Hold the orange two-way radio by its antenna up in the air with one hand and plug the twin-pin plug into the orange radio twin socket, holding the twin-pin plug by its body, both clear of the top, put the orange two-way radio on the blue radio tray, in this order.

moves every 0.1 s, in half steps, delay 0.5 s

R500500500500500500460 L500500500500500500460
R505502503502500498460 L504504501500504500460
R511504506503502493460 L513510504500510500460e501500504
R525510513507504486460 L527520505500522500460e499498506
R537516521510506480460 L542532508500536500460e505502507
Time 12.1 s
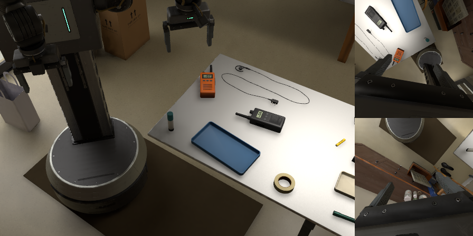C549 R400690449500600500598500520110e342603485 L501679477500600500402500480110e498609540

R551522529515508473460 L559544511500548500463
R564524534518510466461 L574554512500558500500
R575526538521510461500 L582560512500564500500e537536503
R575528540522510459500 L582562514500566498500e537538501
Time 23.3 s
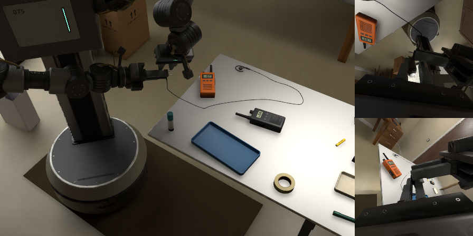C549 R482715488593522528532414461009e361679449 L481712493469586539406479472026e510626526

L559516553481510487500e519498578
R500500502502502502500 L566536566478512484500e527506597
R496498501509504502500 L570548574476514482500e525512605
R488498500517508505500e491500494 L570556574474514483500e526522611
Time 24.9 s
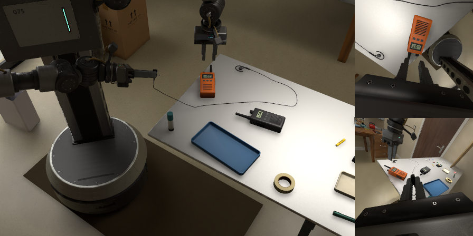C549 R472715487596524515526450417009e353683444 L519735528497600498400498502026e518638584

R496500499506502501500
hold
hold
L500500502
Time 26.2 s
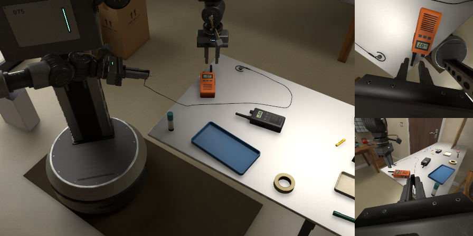C549 R466715487595529509516479404009e348685442 L522741531500600494400500503026e518641588

L500532500
L500524500
L498514500
L498508498
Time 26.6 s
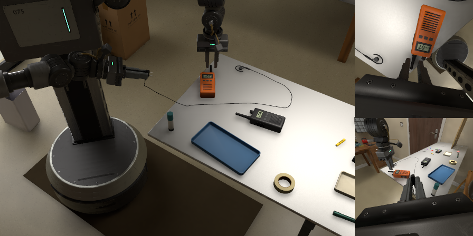C549 R466715487595529509516479404009e348685442 L522747530500600495400500503020e520644587

L500504500
L500502500
hold
hold
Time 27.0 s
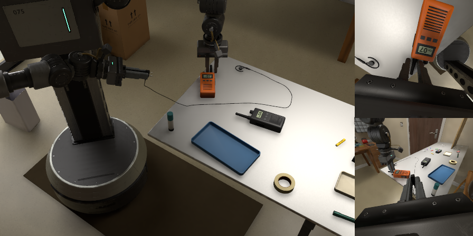C549 R466715487595529509516478404009e348685442 L522753530500600495400500503020e522648585

L500498500500500500480
hold
hold
hold
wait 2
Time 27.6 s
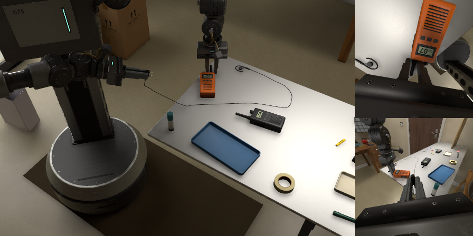C549 R466715487595529509516479404009e348685442 L522754530500600494400500503020e523649584

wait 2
R500500500500500500506 L498494500500500500506
L500484498
L499470496502500500500
L499458494
R498498500 L498444490504500499500
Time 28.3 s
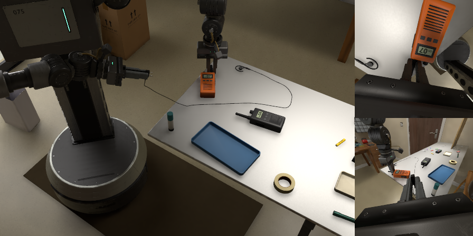C549 R466715487595529509516479404009e348685442 L522754530500600494400500503011e523649584

L498432488504500499500
L499424486506500501500
L497420482506500501500
L493420475507498503500
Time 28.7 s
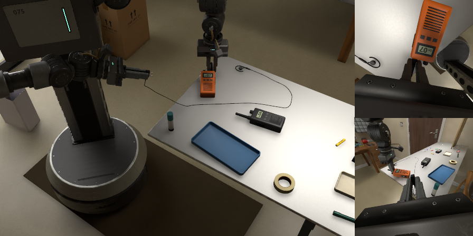C549 R466715487595529509516479404009e349685442 L522750530500600495400500503011e522648585

L486424468507498505500
L475430458506496511500e490458459
L465434448503494516500e480444451
R502502500 L453440436500492518500e481450447
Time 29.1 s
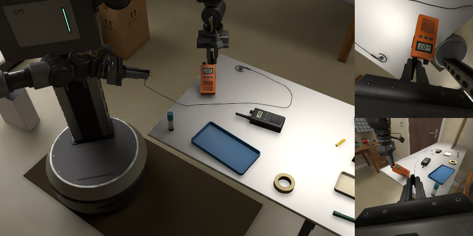C549 R466715487595529509516478404009e349685442 L522737527500600498400500503012e520642584

R506502501 L443444430500492522500e488462447
R513504502 L439450426499492525500e496478448
R521506504 L441454426499492525500
R525508503 L448462435498492521500
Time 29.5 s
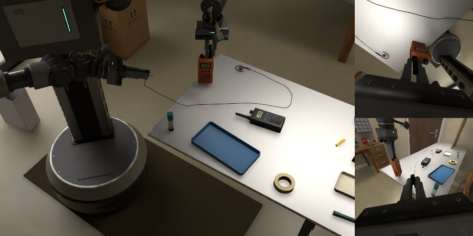C549 R466715487595529509516478404009e349685442 L518723521495600503400495501012e517634579

R523508504 L457468447498492519500
R517506503 L468476463496494513500
R511504502 L479482476498496509500
L489490488
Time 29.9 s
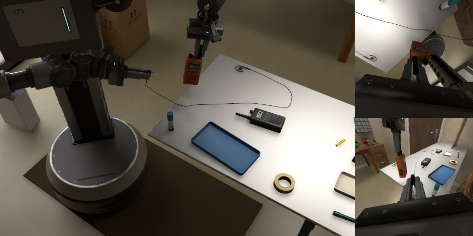C549 R468715487595529509516479404009e350685443 L508712507481598503402481496011e515626568

hold
hold
hold
hold
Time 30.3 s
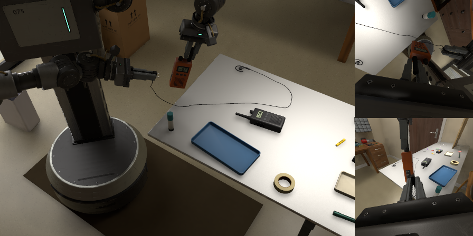C549 R473717488595529509516479404009e353687445 L500707498471596501405471492011e514624561

hold
L498498500500500502500
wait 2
R505502505506502499490 L500498500500500500490
R510506508510506498500
R517512515518508497500
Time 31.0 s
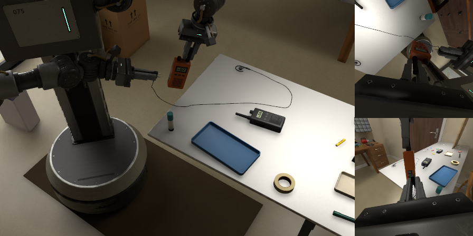C549 R473717488595529509516479404009e354687445 L499706497469595501405470491011e514624560

R522516518520510496500
R522516516518508497500
R518510511512506498500
R513506504
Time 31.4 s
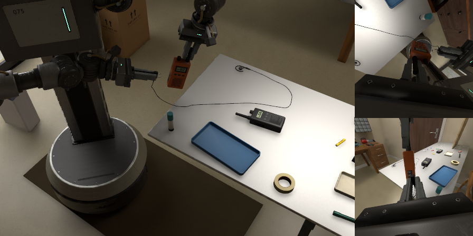C549 R473717488595529509516479403009e354688445 L499706497469595501405469491011e515624560

R511504504
R511502502500500498500
R511502502
R510504500499500496500
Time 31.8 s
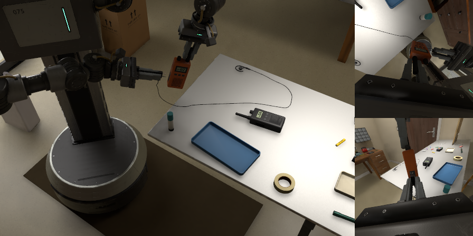C549 R477720491596526507510491401009e358695448 L499706497469595501405469491011e514624560

R510504500
R508504500502500498500
R506502501
R504502501
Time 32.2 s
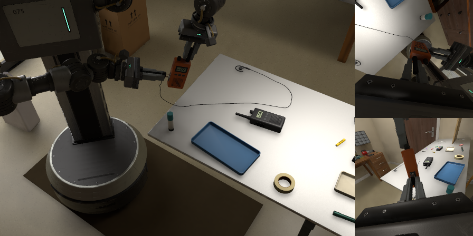C549 R480721492597525507508493401009e360697450 L499706497469595501405470491011e514624560

hold
hold
hold
hold
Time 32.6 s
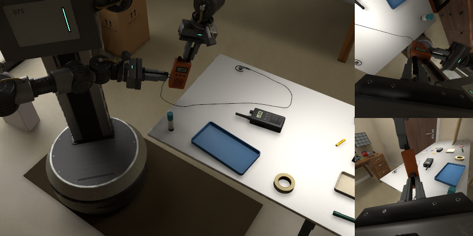C549 R481721492597523507508493401009e361698451 L500706497471596501405471491011e514624560

R506502501
R508504500500498498500
R513504502
R512504500500500498500
R515504501500500498500
R515504501
R516504501499500496500
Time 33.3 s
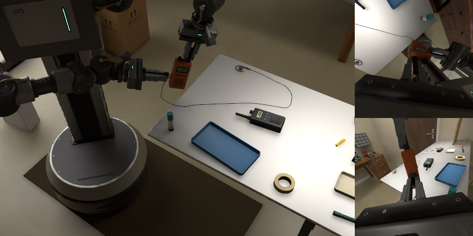C549 R482722492597523507508494401009e361699451 L500706497471596501405471491011e514624560

R516504501501500496500 L489496498498502511500
R516500501501500496500
R515496503
R515496503502500498500
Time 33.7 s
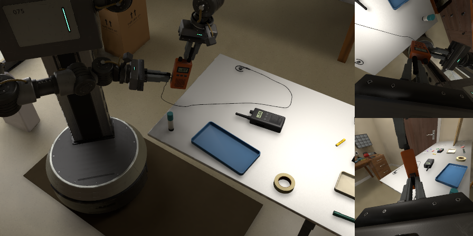C549 R483722492597521508509493401009e361700452 L500706497473596501404473490011e514623560

R517496503
R517496503
R515496501500500502500
R513496502498500502500
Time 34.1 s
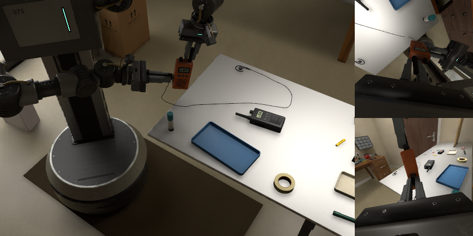C549 R485723491598519508509493401009e362702453 L501706497474597501404474490013e513623560

R511496504496500501500
R511498504498500498500
R511498504502500498500
hold
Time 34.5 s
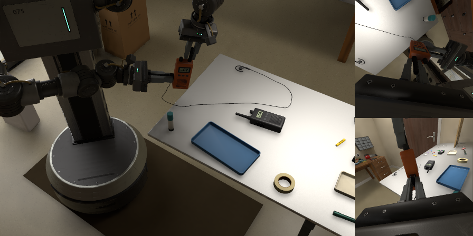C549 R486723492598518508509494401009e363702453 L501706497474597501404474490013e513623560

hold
hold
hold
hold
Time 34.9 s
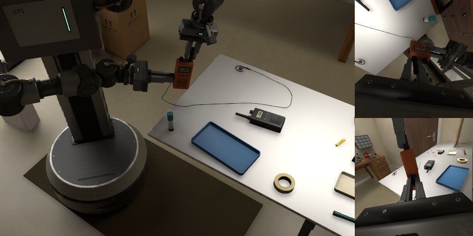C549 R486723491598519508510492401009e363701453 L501705497474597501404474490013e513623560

R507496503500500500500
R503498504500502502500
R495496503499502506500e504482497
R490496502500502508500e501474494
R486494501498500511500
R486492501500500510500
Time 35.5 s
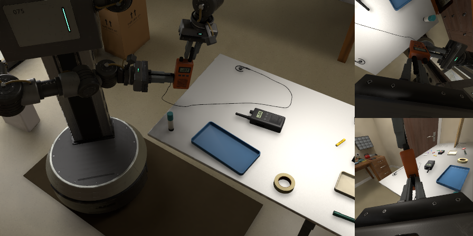C549 R487723492598519508510493401009e363702453 L501706497474597501404474490013e513623560

R486492501500502510500 L494498499
R486490501500502510500
R488492502500500508500
R492492500499500504500
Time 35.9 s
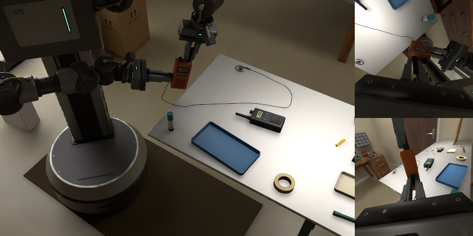C549 R484722492597523507509493401009e363699452 L500706497472596501404473491012e514623560

R494496501
R496496501500500500500
hold
hold
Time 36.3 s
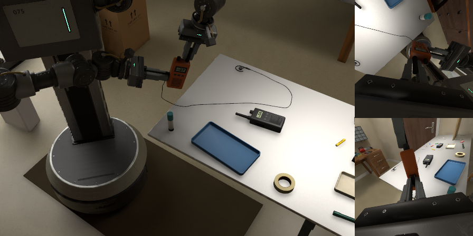C549 R482721492595531506508494401009e363693451 L499706497468595501406468492011e514625560

hold
R496498501500500498515
hold
hold
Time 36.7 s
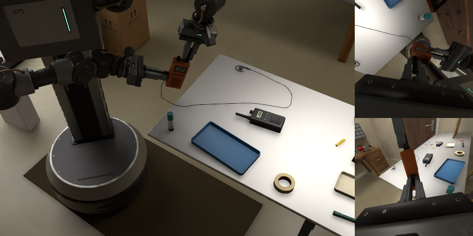C549 R481721492594533506508494401009e363691451 L499706497468595501406468492011e515625560

hold
hold
hold
R496498499
R487494498
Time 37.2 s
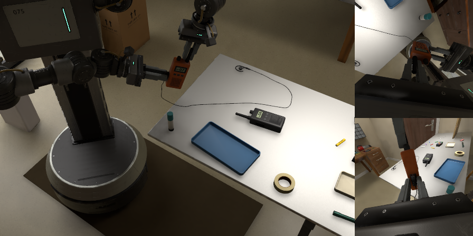C549 R481720492594532505508493401023e363691451 L499706497469595501405469491011e515625560

R471488498
R451482498
R432476497 L503498495500498500500
R418472496 L510500488497494496500
R422474495 L522502475495488495500
R440480496 L535506462494482491500
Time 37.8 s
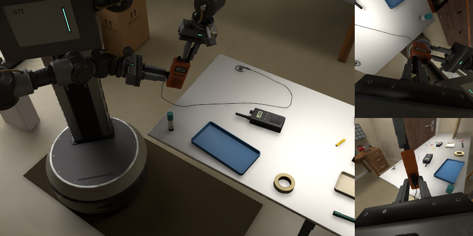C549 R480720492595532506508493401024e362691450 L499706497469595501405469491011e514625560

R465486499 L553508447491474487500
R486494501 L566512430488466482500
L574514418488460480500
L574516410488456478500
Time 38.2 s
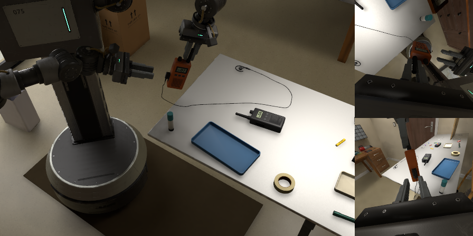C549 R468716491595532505508493401024e353688445 L500706496470595500405470490011e515625560

L570518403487456476500
R498500498 L563520396489456474500
L555522397491456475500
L547524399491458475500
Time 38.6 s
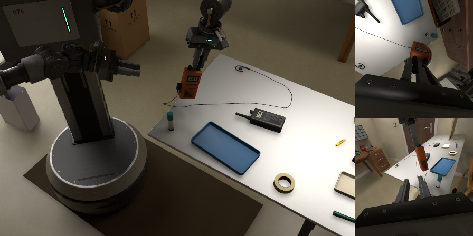C549 R460713491595532505508493401024e347686442 L509708486478597490406477476011e515626556

L539522407491462477500e490526406
L529518421494468481500e496538419
L521514441495476487500e500538437
L515510460496484491500e497526456
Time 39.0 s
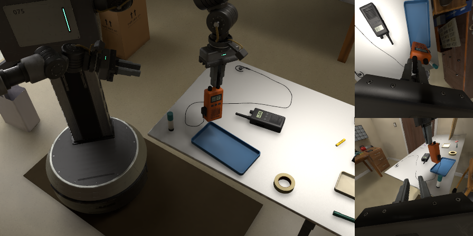C549 R460713491595532505508493401024e347686442 L523712468498598480414488451011e515626543

L508504476497490495500e497514474
L502500491499496496500e500508488
Le499502496
hold
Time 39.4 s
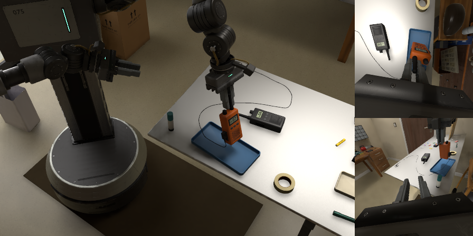C549 R460713490595532505508493401024e347686442 L531716450518596478428498430011e512630524

hold
hold
hold
hold
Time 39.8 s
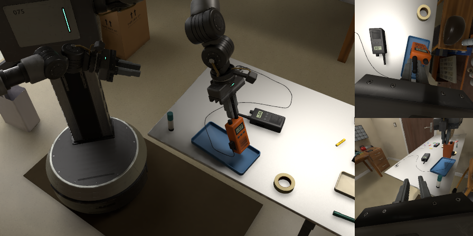C549 R460713490595532506508493401024e347686442 L533718444524595479434500425011e512634518

L498496500
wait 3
L504506497
L509518494
L516534491
L516544489498498498500
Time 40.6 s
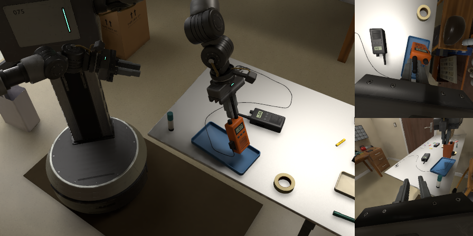C549 R460713490595532506508493401024e347686442 L533718444524595479434500425011e512634518

L509546494
L495542503
L479538518
L469536527
L462540534
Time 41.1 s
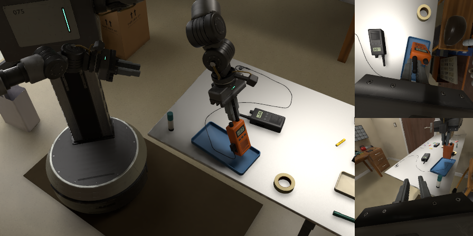C549 R460713491595532505508493401024e347686442 L535721443524595479434500425011e512636516

L463548532505500503500
L465552531508500511500
L467552529513500516500
L470554524516500519500
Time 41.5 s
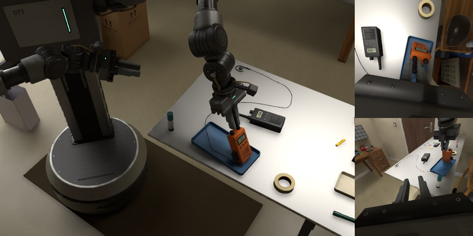C549 R460713490595532506508493401024e347686442 L534730443525594478435500424011e514640516

L475554519518500519500
L482550514516500517500
L489540508511500514500
L495526505508500509500
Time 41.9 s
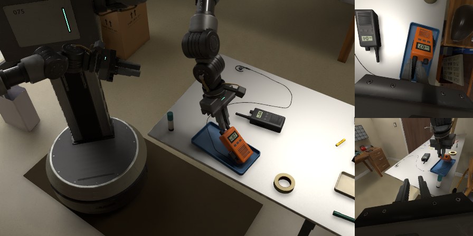C549 R460713490595532506508493401024e347686442 L528738449523595480435500424011e516643518

L497514505505500505500
L496506503
hold
hold
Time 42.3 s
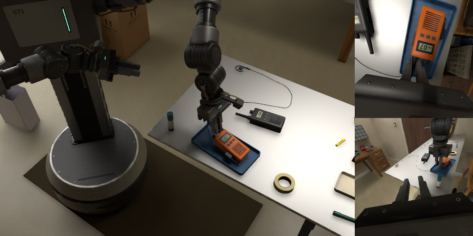C549 R460713490595532505508493401024e347686442 L523748453511599491435500424011e516648513

hold
L500500500500500502510
hold
hold
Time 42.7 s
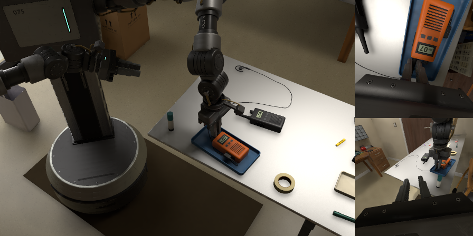C549 R460713491595532506508493401024e347686442 L522752454507600494435500424011e516650511

hold
L500494502
L498484502
L498468502
L498450500
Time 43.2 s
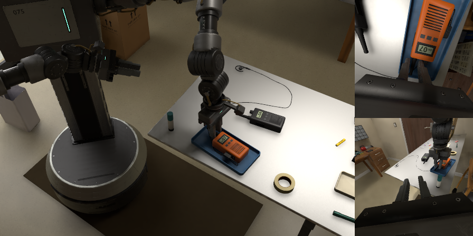C549 R460713491595532506508493401024e347686442 L522752454506600494435500424021e516650511

L498432500
L498416500
L496412501
L496420501
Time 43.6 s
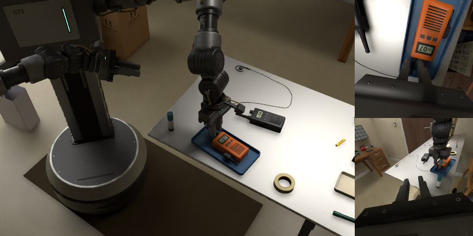C549 R460713490595532506508493401024e347686442 L522751454506600494435500424021e516650512

L498438502
L500456502
L500476500
L500490500
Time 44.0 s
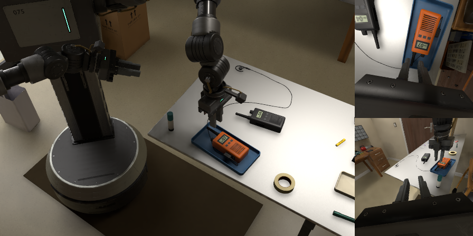C549 R460713490595532506508493401024e347686442 L522737454506600494435500424021e515643515

hold
hold
hold
hold
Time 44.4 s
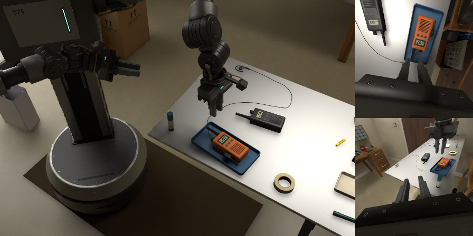C549 R460713491595532506508493401024e347686442 L521726455506600494435500424021e513636518

hold
hold
hold
hold
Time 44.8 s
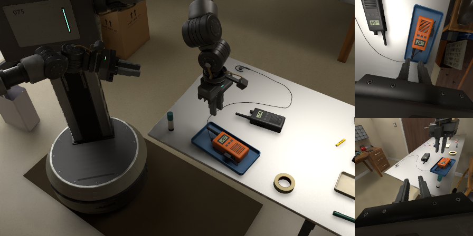C549 R460713490595532506508493401024e347686442 L521725455506600494435500424021e513635518

hold
hold
hold
hold
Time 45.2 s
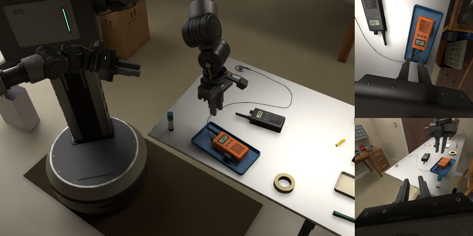C549 R460713491595532506508493401024e347686442 L521725455506600494435500424021e513635518

done
